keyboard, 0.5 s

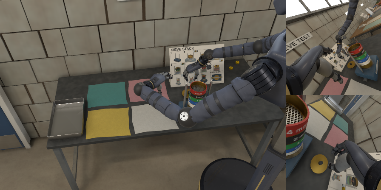R 305 1170 1379, 0 100 0, -100 0 -2, 34, tips 15 22 124, 21 71 126, 4 71 126, -13 72 122, -27 74 110. L 102 993 1120, 38 82 43, -54 57 -61, 96, tips 15 12 123, 21 -106 124, 4 -106 125, -13 -107 122, -28 -104 102. Base. Camera 1324, -2 69 72, 100 3 0

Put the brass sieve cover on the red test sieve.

R> f92 w3 q1 x1
